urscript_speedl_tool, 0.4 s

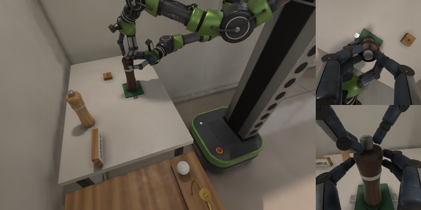R -153 399 654, -94 8 -33, -33 0 94, 53, tips 0 -35 145, 12 35 147, -12 34 146. L -154 353 656, -15 97 -17, -71 2 70, 23, tips 0 21 145, 12 -20 146, -12 -20 146. Base. Camera 564, -2 73 68, 100 3 0

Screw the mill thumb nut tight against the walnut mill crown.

speedl(in_tool([0.000, -0.001, -0.002, -0.11, 0.00, 0.00]), a=5) # right
rq_move(146) # right
set_thumb([0.000, -0.002, 0.002]) # right
set_index([0.000, 0.000, 0.000]) # right
set_middle([0.000, 0.000, 0.000]) # right
speedl(in_tool([0.001, 0.003, -0.001, 0.04, 0.01, -0.21]), a=5) # left
rq_move(205) # left
set_thumb([0.000, 0.003, 0.001]) # left
set_index([0.000, 0.000, 0.000]) # left
set_middle([0.000, 0.000, 0.000]) # left
set_base([0.000, 0.000, 0.000])
